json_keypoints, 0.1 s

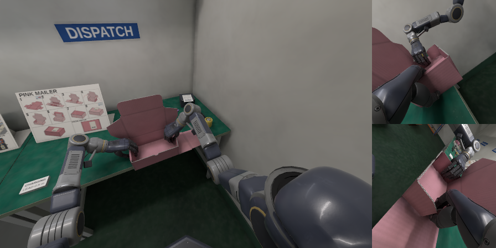R 602 -162 827, 22 0 -98, 0 100 0, 0, tips 15 40 124, 21 52 124, 4 53 125, -12 52 121, -26 52 109. L 587 64 825, -1 -35 -94, 5 94 -35, 9, tips 17 -36 123, 21 -60 124, 4 -60 124, -12 -60 121, -28 -67 109. Base. Camera 111 -35 1388, 69 -31 -65, -41 -91 0
{"right": {"points": [576.1, -162.3, 944.1, 602.1, -172.1, 826.9, 602.2, -152.1, 827.0], "thumb": [14.7, 40.1, 123.6], "index": [21.3, 52.0, 124.5], "middle": [4.1, 52.8, 125.1], "ring": [-12.3, 52.4, 120.9], "little": [-26.3, 51.6, 109.3]}, "left": {"points": [588.1, 106.0, 937.9, 587.7, 78.1, 820.2, 586.2, 50.6, 830.4], "thumb": [16.7, -35.8, 122.9], "index": [21.2, -60.2, 123.9], "middle": [4.1, -60.2, 123.7], "ring": [-12.0, -60.5, 120.6], "little": [-27.8, -67.1, 109.3]}, "base": [0.0, 0.0, 0.000]}

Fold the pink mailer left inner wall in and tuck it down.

{"right": {"points": [576.2, -162.2, 941.1, 601.2, -172.1, 823.7, 601.3, -152.1, 823.7], "thumb": [15.9, 63.6, 113.2], "index": [19.1, 31.9, 113.6], "middle": [4.4, 48.8, 123.3], "ring": [-11.8, 51.1, 120.0], "little": [-25.9, 50.4, 108.9]}, "left": {"points": [589.0, 109.3, 926.1, 587.9, 74.2, 810.9, 587.2, 55.6, 818.3], "thumb": [18.8, -62.4, 110.8], "index": [20.4, -48.7, 120.0], "middle": [4.1, -58.1, 123.4], "ring": [-11.9, -59.2, 120.2], "little": [-26.9, -64.1, 108.3]}, "base": [0.0, -0.1, 0.000]}
